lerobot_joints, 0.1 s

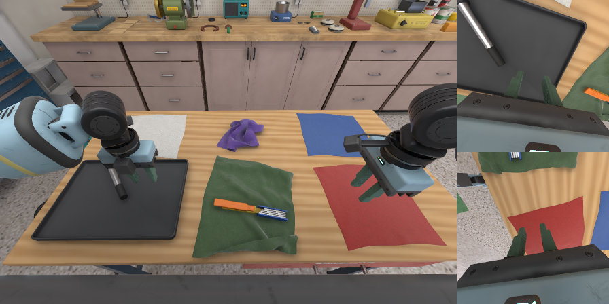R joints 93 69 -65 130 90 -101 -29, 367 -307 1003, 0 -1 -100, 100 -1 0, 29. L joints 94 51 -74 117 82 -97 66, 433 231 954, -1 0 -100, 4 -100 0, 39. Torso joints 451. Base. Head 0 49. Camera 165 0 1363, 66 0 -75, 0 -100 0
{"right_j1.pos": 92.9, "right_j2.pos": 68.8, "right_j3.pos": -64.7, "right_j4.pos": 130.5, "right_j5.pos": 90.2, "right_j6.pos": -100.9, "right_j7.pos": -29.0, "right_grip.pos": 26, "left_j1.pos": 94.5, "left_j2.pos": 50.8, "left_j3.pos": -74.4, "left_j4.pos": 116.8, "left_j5.pos": 82.1, "left_j6.pos": -97.2, "left_j7.pos": 66.1, "left_grip.pos": 36, "t1.pos": 451.4, "forward.pos": 0.0, "left.pos": 0.0, "turn_left.pos": 0.0, "pan.pos": -0.1, "tilt.pos": 48.7}

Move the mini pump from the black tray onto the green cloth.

{"right_j1.pos": 92.9, "right_j2.pos": 68.8, "right_j3.pos": -64.7, "right_j4.pos": 130.5, "right_j5.pos": 90.2, "right_j6.pos": -100.9, "right_j7.pos": -29.0, "right_grip.pos": 26, "left_j1.pos": 93.7, "left_j2.pos": 54.1, "left_j3.pos": -73.4, "left_j4.pos": 115.5, "left_j5.pos": 82.2, "left_j6.pos": -96.7, "left_j7.pos": 68.6, "left_grip.pos": 36, "t1.pos": 451.4, "forward.pos": 0.1, "left.pos": 0.1, "turn_left.pos": 0.0, "pan.pos": 0.0, "tilt.pos": 48.6}
